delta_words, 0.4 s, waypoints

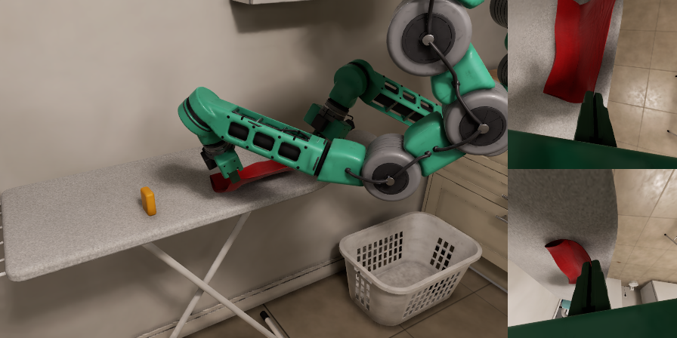R 136 513 1021, -46 88 -7, 64 28 -71, 2. L -43 515 907, 24 88 40, 41 28 -87, 2. Base. Camera 1453, 0 47 88, 100 0 0

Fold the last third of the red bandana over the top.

R left 1 up 2 away 1 tipnear 1 cw 1 tipright 1 close 2 L left 4 up 5 away 1 tipnear 2 ccw 1 tipright 1 close 1 B500500500
